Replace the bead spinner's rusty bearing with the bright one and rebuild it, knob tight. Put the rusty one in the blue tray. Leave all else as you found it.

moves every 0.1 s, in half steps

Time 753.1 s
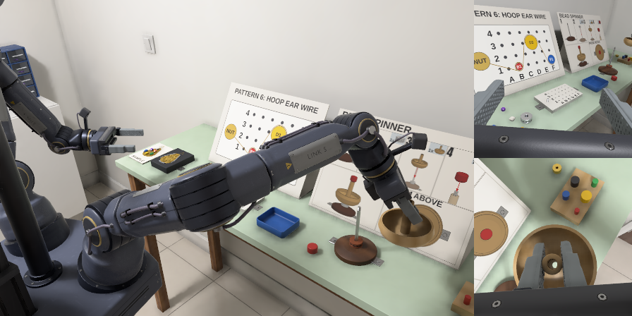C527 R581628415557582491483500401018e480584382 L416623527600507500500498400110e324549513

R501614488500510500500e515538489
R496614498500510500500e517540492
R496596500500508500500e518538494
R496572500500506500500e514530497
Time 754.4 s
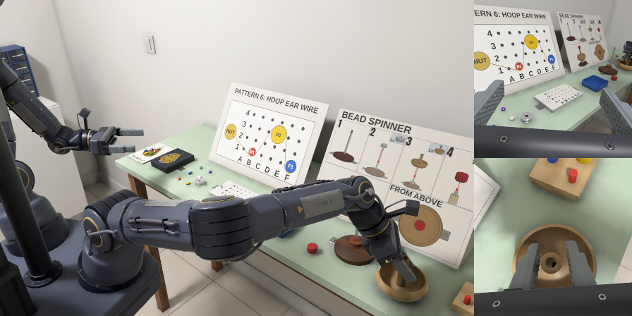C527 R581661413556582485475500403030e485596379 L416623527600507500500498400110e324549513

hold
R498496500
hold
hold
R490494503
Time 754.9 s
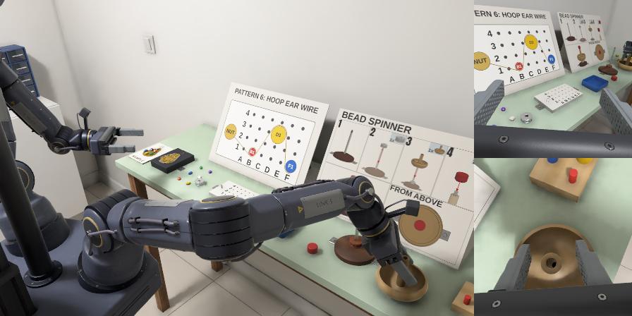C527 R581660413556582485475500403051e485596379 L416623527600507500500498400110e324549513

R474488506
R447476513
R416464521e455446486
R399462543500492500500e449442488
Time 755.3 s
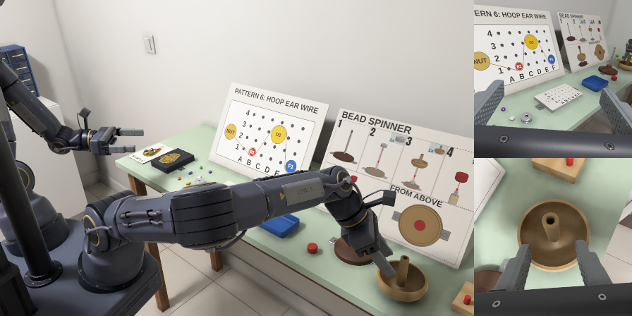C527 R568655417556581486475500403051e478589377 L416623527600507500500498400110e324549513

R406474570500478502500e461454495
R424490597500464504500e484476501
R443504611501454506500e507500507
R469518603501456506500e527520512
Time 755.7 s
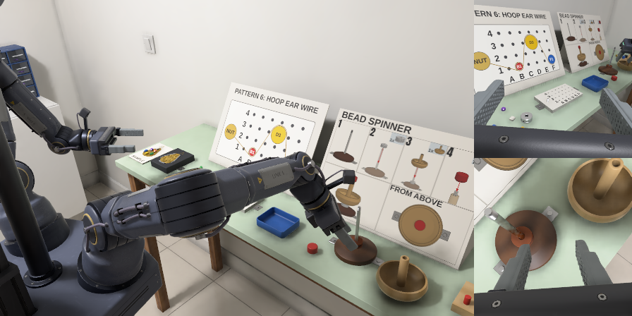C527 R553654438556583501502500400051e474583378 L416623527600507500500498400110e324549513

R500528572500470504500e537534513
R524536544502484502500e541540514
R536538521e537540513
R537534509e533538513
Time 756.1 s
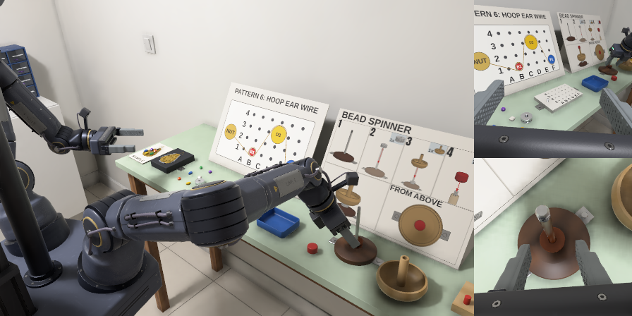C527 R558661446554584507513500401051e482590381 L416623527600507500500498400110e324549513

R532528503e525532510
R522518502e517522509
Re508510503
hold
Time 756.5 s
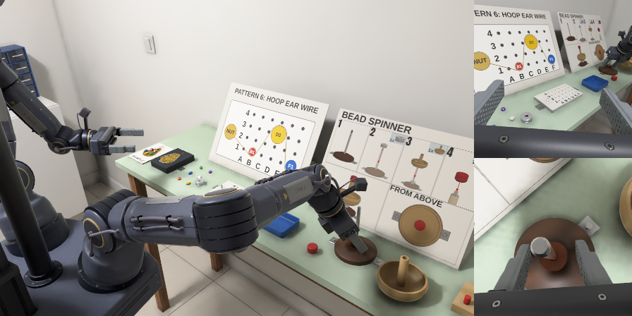C527 R563666447554584507513501401051e486595382 L416623527600507500500498400110e324549513

hold
hold
R498498498500500498460
R498498498500500498460
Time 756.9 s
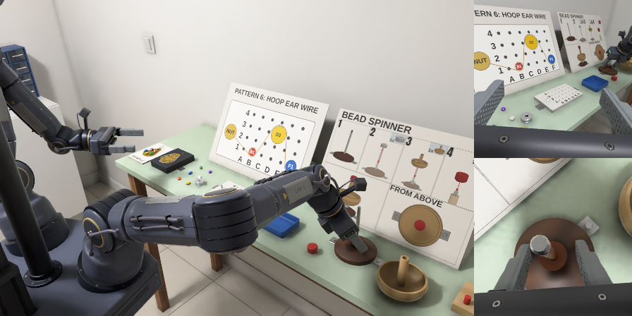C527 R563666447555583507513500401051e486595382 L416623527600507500500498400110e324549514

R498498500500500500460
hold
R498496500500500500465
hold
